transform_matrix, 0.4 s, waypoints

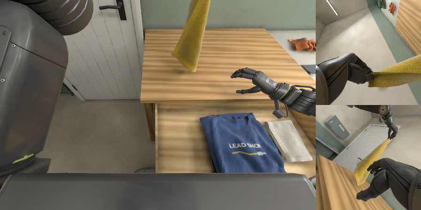R 465 -326 261, 49 55 -67, 45 50 74, 63, tips 12 1 105, 18 77 105, 4 77 105, -11 78 102, -23 76 91. L 650 -166 605, 91 23 -34, -33 91 -25, 0, tips 12 -33 105, 17 -43 106, 4 -41 106, -11 -38 102, -23 -40 92. Base. Head 0 57. Camera 123 -3 636, 54 0 -84, 0 -100 0
right matrix: -0.745 0.447 0.494 0.465 0.667 0.499 0.553 -0.326 0.001 0.742 -0.670 0.261; gripper: 0.063; thumb: 0.012 0.001 0.105; index: 0.018 0.077 0.105; middle: 0.004 0.077 0.105; ring: -0.011 0.078 0.102; little: -0.023 0.076 0.091
left matrix: -0.256 -0.329 0.909 0.650 -0.338 0.912 0.235 -0.166 -0.906 -0.247 -0.344 0.605; gripper: 0.000; thumb: 0.012 -0.033 0.105; index: 0.017 -0.043 0.106; middle: 0.004 -0.041 0.106; ring: -0.011 -0.038 0.102; little: -0.023 -0.040 0.092
base: 0.000 0.000 0.000
head: 0.000 1.001

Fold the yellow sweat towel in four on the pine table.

right matrix: -0.745 0.447 0.495 0.464 0.667 0.499 0.553 -0.326 0.001 0.742 -0.670 0.261; ring: -0.010 0.077 0.102; little: -0.024 0.079 0.090
left matrix: -0.256 -0.329 0.909 0.606 -0.337 0.912 0.235 -0.181 -0.906 -0.247 -0.344 0.602; thumb: 0.014 -0.048 0.100; index: 0.016 -0.033 0.102; middle: 0.004 -0.037 0.103
